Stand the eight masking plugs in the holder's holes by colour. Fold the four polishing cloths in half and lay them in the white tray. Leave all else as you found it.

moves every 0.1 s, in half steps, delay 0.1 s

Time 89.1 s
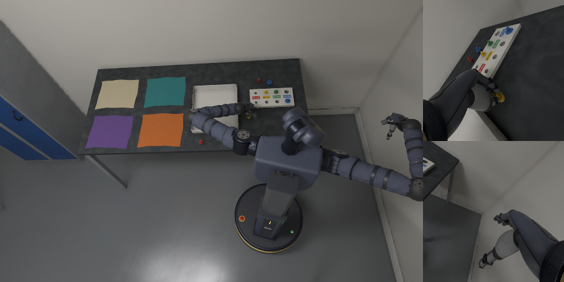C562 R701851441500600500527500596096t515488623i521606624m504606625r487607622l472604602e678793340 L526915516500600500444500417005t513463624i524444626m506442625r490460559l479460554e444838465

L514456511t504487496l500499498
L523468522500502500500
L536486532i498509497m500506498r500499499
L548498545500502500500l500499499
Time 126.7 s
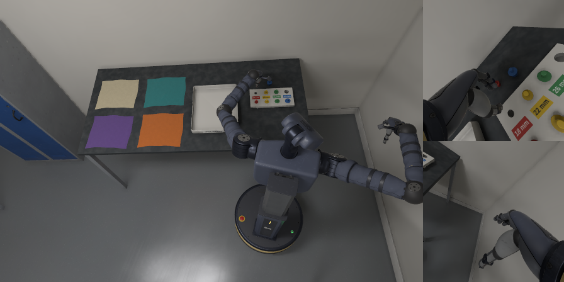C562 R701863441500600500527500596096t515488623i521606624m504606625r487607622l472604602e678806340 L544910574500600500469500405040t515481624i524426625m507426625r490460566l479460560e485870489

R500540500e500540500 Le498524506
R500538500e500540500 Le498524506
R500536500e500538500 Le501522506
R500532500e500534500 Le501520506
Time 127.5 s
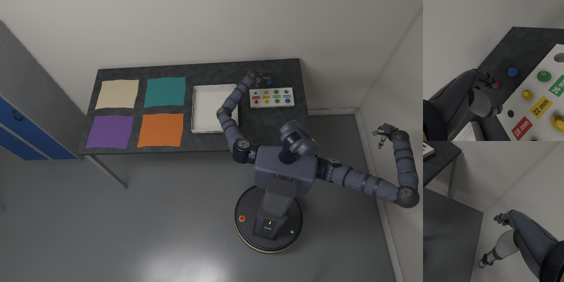C562 R701877441500600500527500596096t515488623i521606624m504606625r487607622l472604602e678820340 L544910574500600500469500405040t515481624i524426625m507426625r490460566l479460560e485878491

R500504500
hold
hold
hold
L501502514500498500500
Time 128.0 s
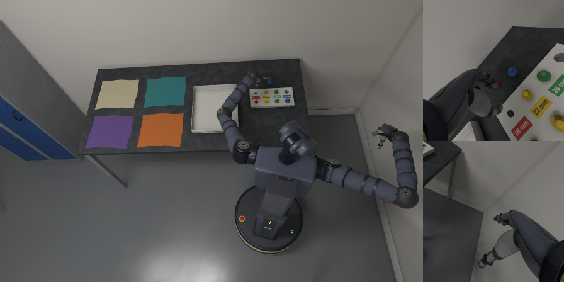C562 R701878441500600500527500596096t515488623i521606624m504606625r487607622l472604602e678820340 L544910574500600500469500405040t515481624i524426625m507426625r490460566l479460560e485878492

L503504531500496500500
L507506545500494500500
L510512550502492501500
L509514549502492501500
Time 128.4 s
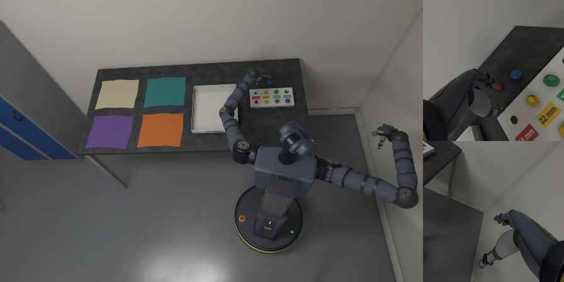C562 R701878441500600500527500596096t515488623i521606624m504606625r487607622l472604602e678820340 L545912583500600500473500404040t515481624i524426625m507426625r490460566l479460560e494876494

L507518545502494501500
L507524542502494501500
L506530536
L505530522
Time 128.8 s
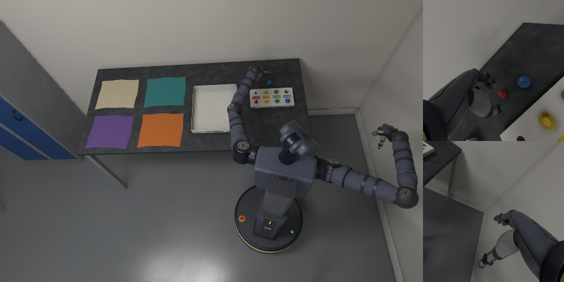C562 R701878441500600500527500596096t515488623i521606624m504606625r487607622l472604602e678820340 L547916591499600500477499403040t515481624i524426625m507426625r490460566l479460560e507873497

L501528508501498498500
L499526502
L499522502
L500516500
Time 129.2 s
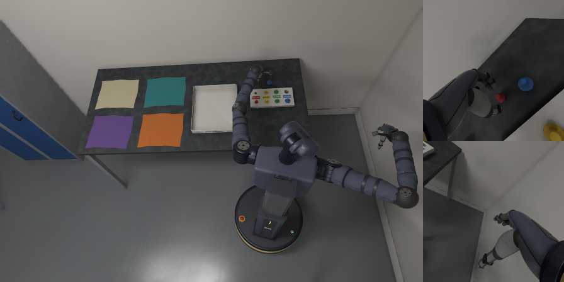C562 R701878441500600500527500596096t515488623i521606624m504606625r487607622l472604602e678820340 L547923593500600500478500402040t515481624i524426625m507426625r490460566l479460560e509874497

L502510501
hold
hold
hold
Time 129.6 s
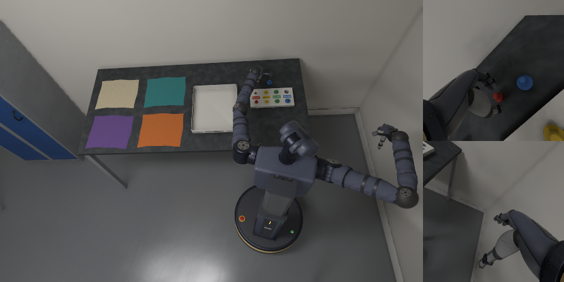C562 R701878441500600500527500596096t515488623i521606624m504606625r487607622l472604602e678820340 L547924594500600500478500402040t515481624i524426625m507426625r490460566l479460560e510874496

L498500499t500495500i500504500m500505500
hold
Lt500495500i500504500m500505500
Lt500496500i500504500m500505500
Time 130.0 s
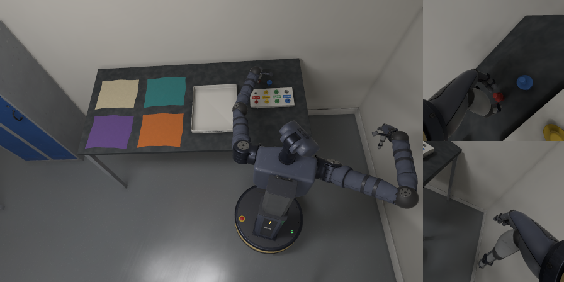C562 R701878441500600500527500596096t515488623i521606624m504606625r487607622l472604602e678820340 L547924594500600500478500402031t515476624i523429625m506431625r490460566l479460560e510875496

Lt500496500i500504500m500505500
Lt500496500i500504500m500505500
Lt500496500i500504500m500505500
Lt500496500i500504500m500505500
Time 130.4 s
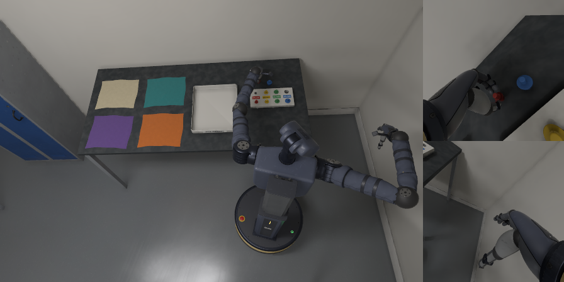C562 R701878441500600500527500596096t515488623i521606624m504606625r487607622l472604602e678820340 L547924594500600500478500402021t515472624i524434625m506437625r490460566l479460560e510875496

Lt500496500i500504500m500505500
Lt500496500i500504500m500505500
Lt500495500i500504500m500505500
Lt500495500i500504500m500505500
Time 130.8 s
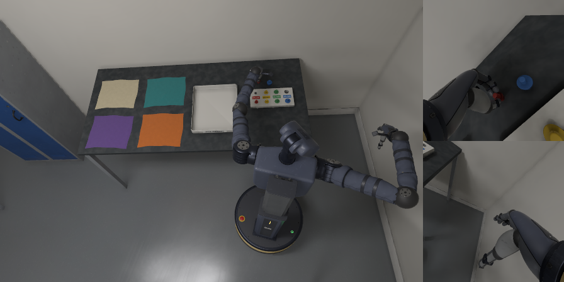C562 R701878441500600500527500596096t515488623i521606624m504606625r487607622l472604602e678820340 L547924594500600500478500402011t515467625i524439625m507443626r490460566l479460560e510875496

Lt500495500i500504500m500506500
Lt499500499i500505500m500500499
Li500505500
hold
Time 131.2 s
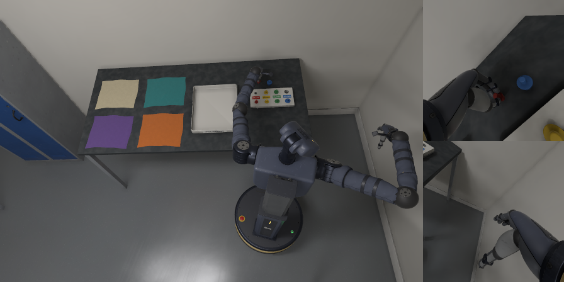C562 R701878441500600500527500596096t515488623i521606624m504606625r487607622l472604602e678820340 L547924594500600500478500402009t515467625i524444626m507444626r490460566l479460560e510875496

Lt501491498i500501499m499506498r500500499
Lt502485497i499502498m499508498r500500497l500500497
Lt502487497m500507498
L500496500i499505498m500506498r500500497
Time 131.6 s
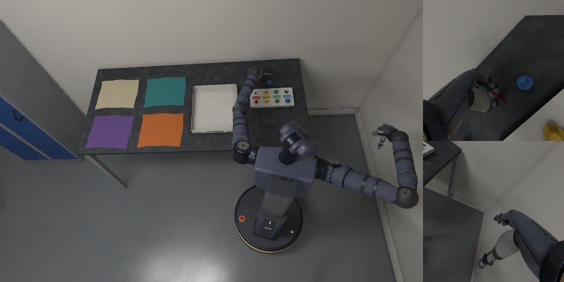C562 R701878441500600500527500596096t515488623i521606624m504606625r487607622l472604602e678820340 L547924593500600500478500402005t516464624i524443625m506445626r490460563l479460557e510875496

L500492500m500507497r500500497l501500498
L500482500t500489497l501499498
L500472500i498506498r500500497l501499498
L498462499t500488496r500500497l500500498
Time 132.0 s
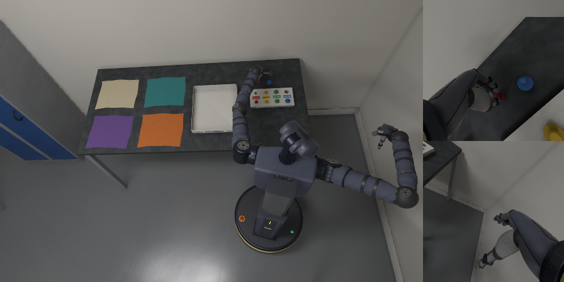C562 R701878441500600500527500596096t515488623i521606624m504606625r487607622l472604602e678820340 L547920594500600500478500402005t516465625i524443625m507446626r490460561l479460555e509873497

L497456495l500500498
L496454489500502500500r500499497l500500498
L494458479m499507496l500499498
L489472463500502500500t500487496m499508496
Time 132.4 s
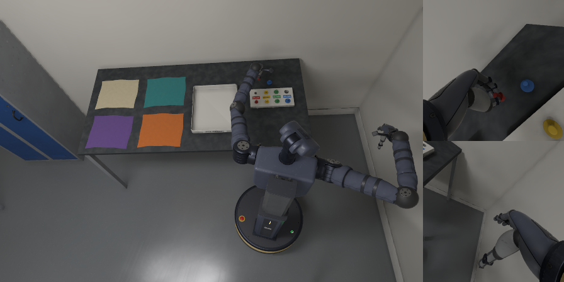C562 R701878441500600500527500596096t515488623i521606624m504606625r487607622l472604602e678820340 L546911591500600501477501403005t516465624i524443625m507446626r490459557l479459552e503872497

L484488440500504500500t500486496i499507498r499499499l500499499e422522485
L480500424497506500500t500485495m499508496e411524476
L478502414497506500500r499499499
L480504424498506499500i498507497r500499499
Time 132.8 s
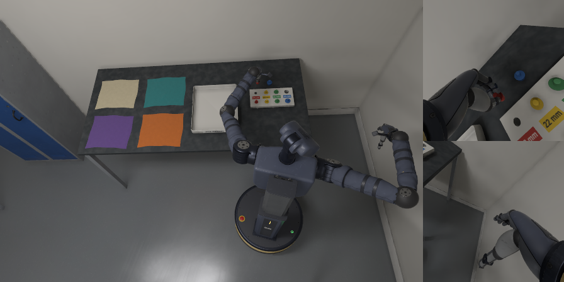C562 R701878441500600500527500596096t515488623i521606624m504606625r487607622l472604602e678820340 L542909576499600501474501403004t516464624i524443625m506446625r490458557l478458551e485877492

L485504446
L492512465497502500500
L495520478t501488496
L497524487499502502500t500490497i499505498m500507497
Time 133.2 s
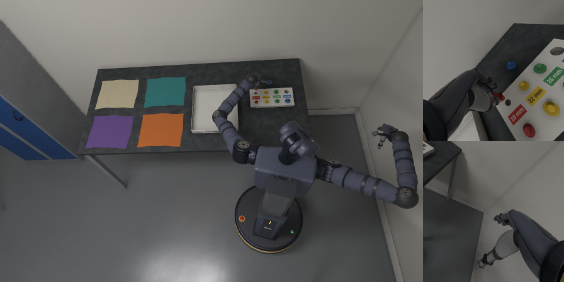C562 R701878441500600500527500596096t515488623i521606624m504606625r487607622l472604602e678820340 L540912566500600500472500404005t516464624i523443625m506446625r490458556l478458551e477880488

L497520495500502500500
L500514497m500506497
hold
hold
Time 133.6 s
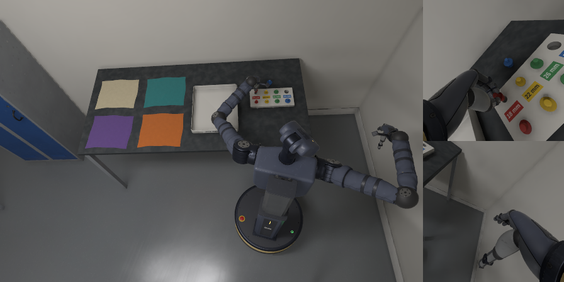C562 R701878441500600500527500596096t515488623i521606624m504606625r487607622l472604602e678820340 L540915566500600500471500404005t516465625i524443625m506446625r490458556l478458551e477882487

L500500500
hold
Lt500489496i499506498m500507496
Lt500488496
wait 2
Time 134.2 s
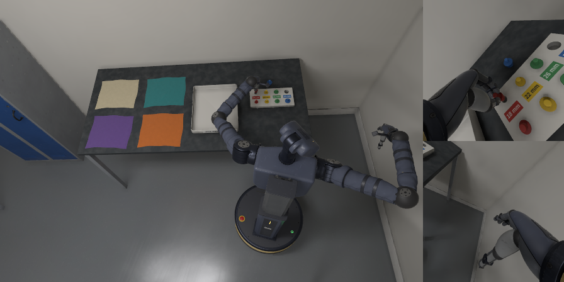C562 R701878441500600500527500596096t515488623i521606624m504606625r487607622l472604602e678820340 L540915566500600500471500404005t516465624i524444625m506446625r490458556l478458551e477882487

hold
L498502499t500487496m499508496
L498506499
L498508499503500500500
L500510497
L500510497
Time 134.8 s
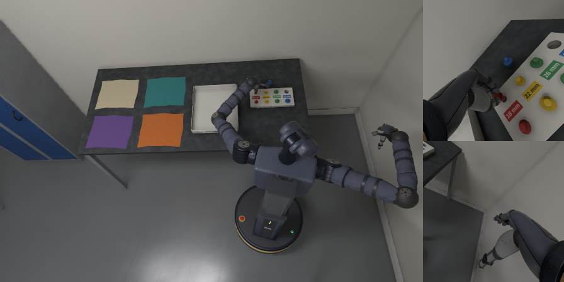C562 R701878441500600500527500596096t515488623i521606624m504606625r487607622l472604602e678820340 L540916566500600501471501404004t516465624i524443625m505446625r490458556l478458551e476883486

L498510499
L498510499
L500510500
L500510500
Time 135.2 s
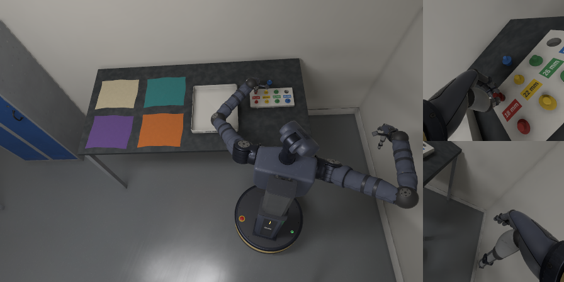C562 R701878441500600500527500596096t515488623i521606624m504606625r487607622l472604602e678820340 L540918565500600501471501404004t516464624i524443625m505446625r490458556l478458551e476884486

L500512500
L500512500
L500512500
L500510500
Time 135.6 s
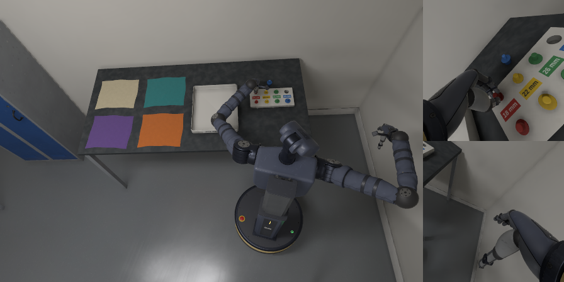C562 R701878441500600500527500596096t515488623i521606624m504606625r487607622l472604602e678820340 L540921566500600501471501404004t516464624i524443625m505446625r490458556l478458551e476885485

L500508500
hold
hold
Lt499486496i498507498m500509496
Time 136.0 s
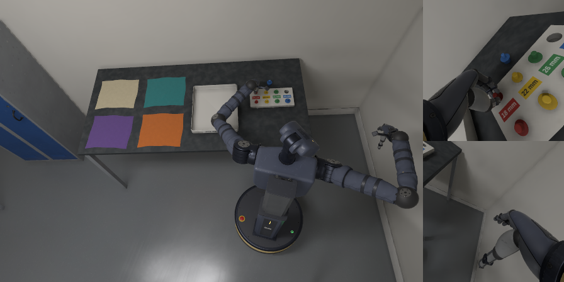C562 R701878441500600500527500596096t515488623i521606624m504606625r487607622l472604602e678820340 L540922566500600502471501404004t516465624i524444625m505446625r490458556l478458551e476885485

hold
Lt500493498i499504499m500504498
Lt500500499i501500500m500500499
Lt500501500i501498500m500498500
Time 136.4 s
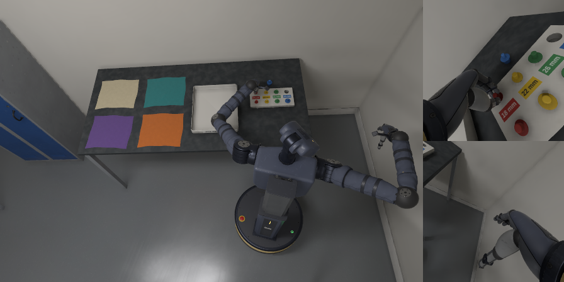C562 R701878441500600500527500596096t515488623i521606624m504606625r487607622l472604602e678820340 L540922566500600502471501404006t515466625i524443625m505446625r490458556l478458551e476885485

Lt500502500i500497500m500497500
Lt500503500i500496500m500496500
Lt500508500i500492500m500489500r500501502l500501501
Lt500514500i500485500m500482500r500503503l500502504
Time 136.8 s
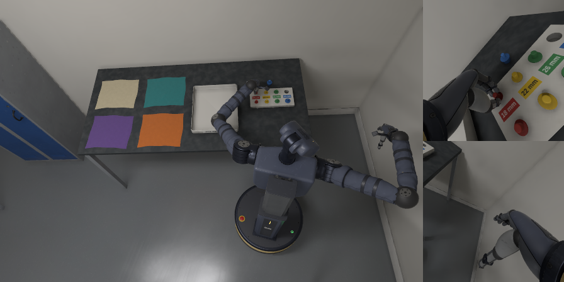C562 R701878441500600500527500596096t515488623i521606624m504606625r487607622l472604602e678820340 L540922566500600501471501404015t515469625i524438625m505441625r490458556l478459551e476885485

Lt500511500r500502506l500501503
Lm501491500r500501504l501501505
Lr500500503
Lr500500502l501501504
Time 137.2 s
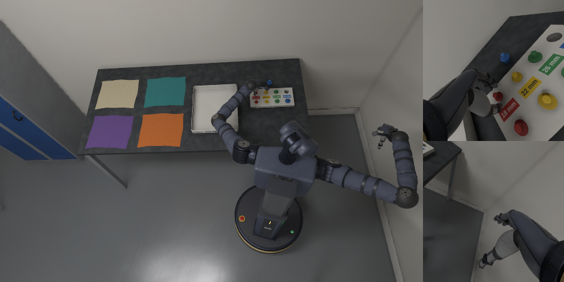C562 R701878441500600500527500596096t515488623i521606624m504606625r487607622l472604602e678820340 L540922566500600501471501404040t515480625i524426625m506425625r490460563l479461558e476885485

Lr500500502l500500502
Lr500500502l500500502
Lr500500502
Lr500500502
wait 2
L500490500
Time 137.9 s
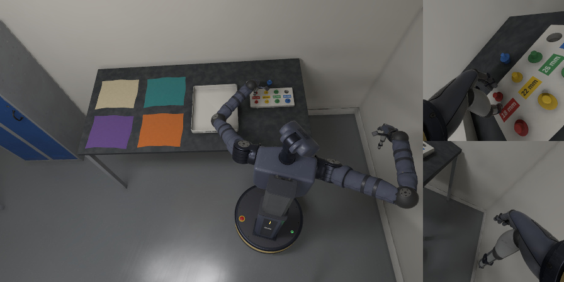C562 R701878441500600500527500596096t515488623i521606624m504606625r487607622l472604602e678820340 L540922566500600501471501404040t515481625i524426625m506425625r490460566l479461560e476885485

L500478500
L500470500
L505468504
L519470518
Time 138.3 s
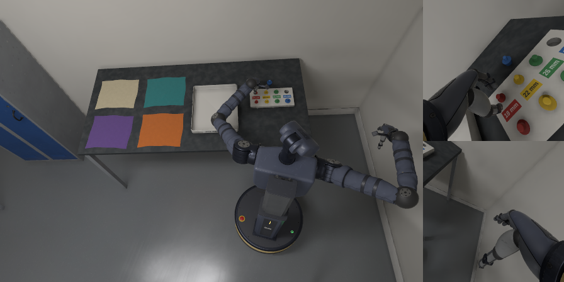C562 R701878441500600500527500596096t515488623i521606624m504606625r487607622l472604602e678820340 L541916566500600502471501404040t515481625i524426625m506425625r490460566l479461560e476883486

L539476535500502500500
L556488546
L563498552500502500500
L565502556500502500500
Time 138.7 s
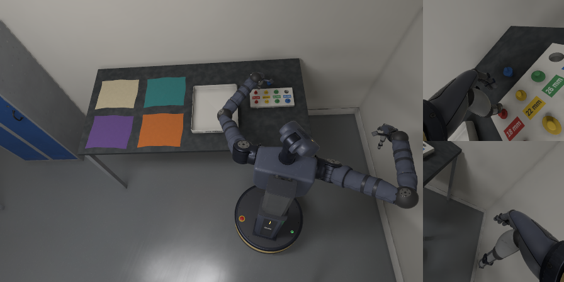C562 R701878441500600500527500596096t515488623i521606624m504606625r487607622l472604602e678820340 L553914577500600501470501405040t515481625i524426625m506425625r490460566l479461560e491880492

L565504556500502500500
L559510551500502500500
L550516544502502501500
L534524531
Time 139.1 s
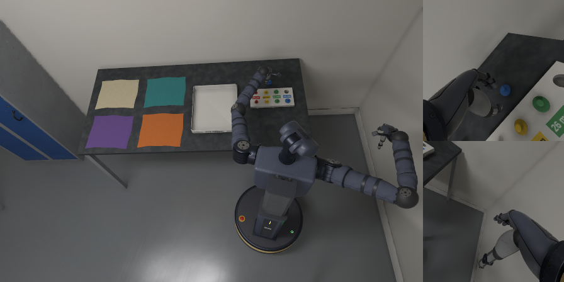C562 R701878441500600500527500596096t515488623i521606624m504606625r487607622l472604602e678820340 L565916587500600500468500405040t515481625i524426625m506425625r490460566l479461560e512874496

L520530517
L506532508
L500528503
L499522502
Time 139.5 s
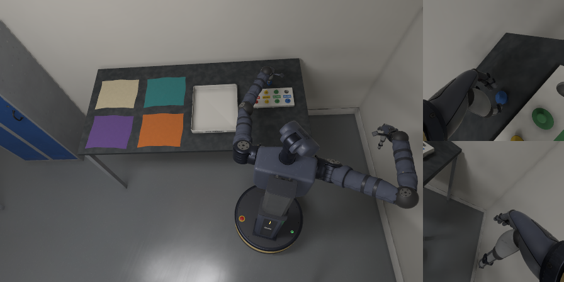C562 R701878441500600500527500596096t515488623i521606624m504606625r487607622l472604602e678820340 L566922589500600500468500405040t515481625i524426625m506425625r490460566l479461560e519874496

L500516500500500500500
hold
hold
hold
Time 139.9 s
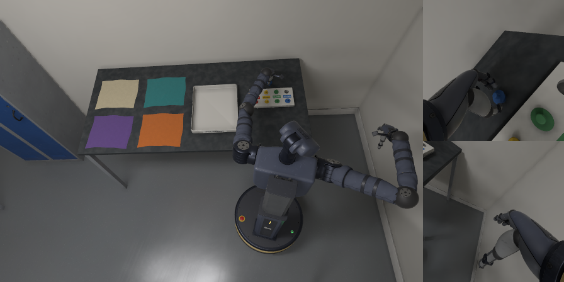C562 R701878441500600500527500596096t515488623i521606624m504606625r487607622l472604602e678820340 L566924589500600500468500405040t515481625i524426625m506425625r490460566l479461560e519875496

hold
Lt500494500i500505500m500505500
hold
Li500505500m500505500
Lt500495500i500505500m500505500
Lt500495500i500505500m500505500
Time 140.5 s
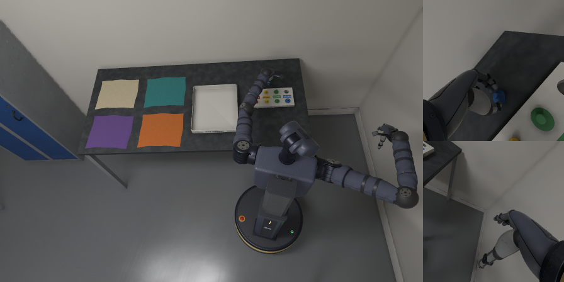C562 R701878441500600500527500596096t515488623i521606624m504606625r487607622l472604602e678820340 L566924589500600500468500405029t515475625i524431625m506431625r490460566l479461560e519875496

Lt500495500i500505500m500505500
Lt500495500i500505500m500505500
Lt500495500i500505500m500505500
Lt499495500i500506500m500505500
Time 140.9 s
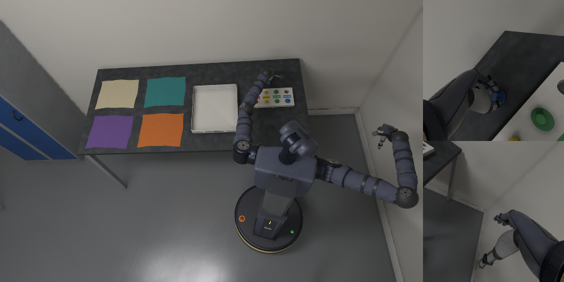C562 R701878441500600500527500596096t515488623i521606624m504606625r487607622l472604602e678820340 L566924589500600500468500405016t516469625i524437626m506437625r490460566l479461560e519875496

Lt499495500i500506500m500505500
Lt500495500i500506500m500505500
Lt500499500i500506500m500505500
Lt500495498i499502499m500501499
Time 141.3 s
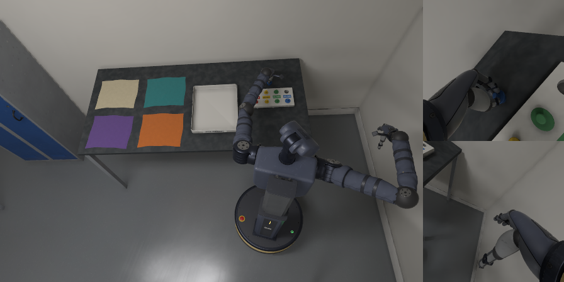C562 R701878441500600500527500596096t515488623i521606624m504606625r487607622l472604602e678820340 L566924589500600500468500405007t515466625i525444626m507443626r490460566l479461560e519875496

Lt501489496i498503498m500503498r500499498l500500498
Lt502483494i498505497m499505497r500500497
Li499507497m499507497l501500497
Li499508497r500500497
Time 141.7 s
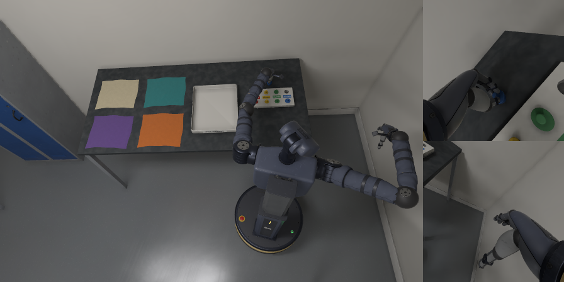C562 R701878441500600500527500596096t515488623i521606624m504606625r487607622l472604602e678820340 L566924589500600500468500405005t515463624i524443626m506442625r490460564l478461558e519875496

L500496500r500500497l501499498
L500490500l501500498
L499480502r500500497l500500498
L499472502
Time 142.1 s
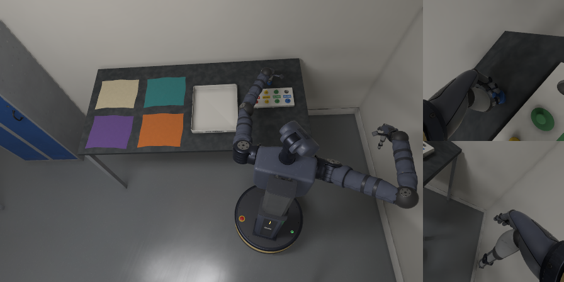C562 R701878441500600500527500596096t515488623i521606624m504606625r487607622l472604602e678820340 L566922589500600500468500405005t515463624i524444625m506443625r490460561l479460555e519874496

L501460498r500499497l500500498
L505450494500502500500
L508448491500504500500l500499498e486478507
L514454486
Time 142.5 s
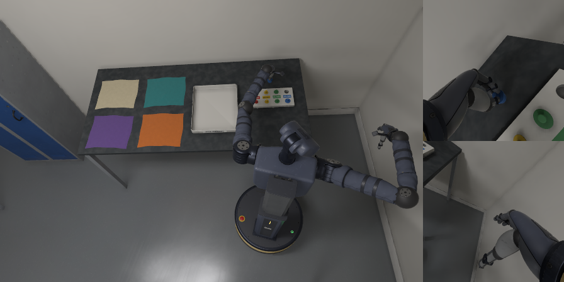C562 R701878441500600500527500596096t515488623i521606624m504606625r487607622l472604602e678820340 L567913588500600501467500406005t515463624i524444625m506442625r490459558l479460553e517870497

L526468478500504500500r499499499
L543486463500508500500
L558498449498512499500r500499499l500499499
L571500439498512499500
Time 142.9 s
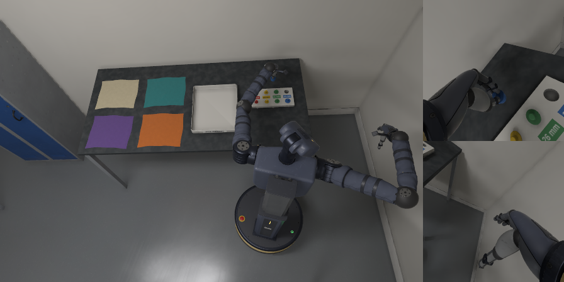C562 R701878441500600500527500596096t515488623i521606624m504606625r487607622l472604602e678820340 L574908582500600501463501407005t515463624i524444625m506443625r490459557l478459552e515872497

L573500436500512500500
L568500439500512500500t501487496r499499499
L551502454499510502500
L533506473
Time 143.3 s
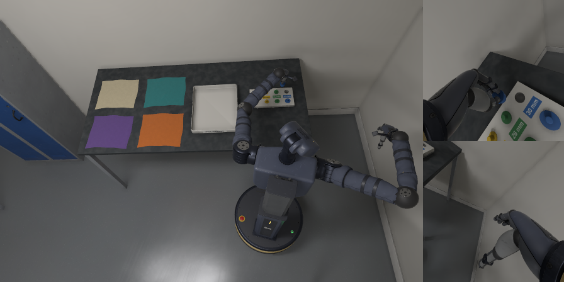C562 R701878441500600500527500596096t515488623i521606624m504606625r487607622l472604602e678820340 L590908568499600501454500411005t515463624i524444625m506442625r490458556l478458551e518875496

L518514484498504499500
L512526489e498506499
L508528494e497506497
L503522497500502500500e500510497
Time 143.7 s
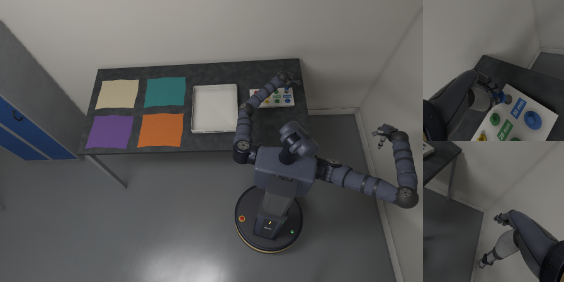C562 R701878441500600500527500596096t515488623i521606624m504606625r487607622l472604602e678820340 L594913565500600500453500412005t515463624i524444625m506442625r489457556l478458551e519876495

L501514498
L500506500
hold
hold
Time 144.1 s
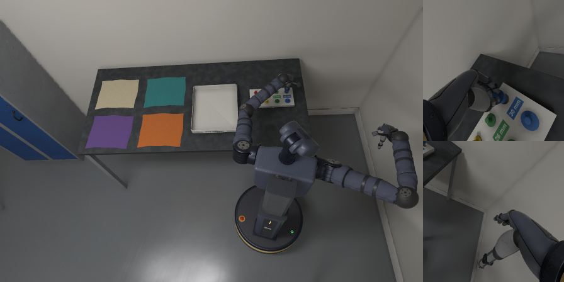C562 R701878441500600500527500596096t515488623i521606624m504606625r487607622l472604602e678820340 L594915565500600500452500412005t515463624i524444625m506442625r489457556l478458551e519878495

hold
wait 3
Lm500507496r500499500
hold
hold
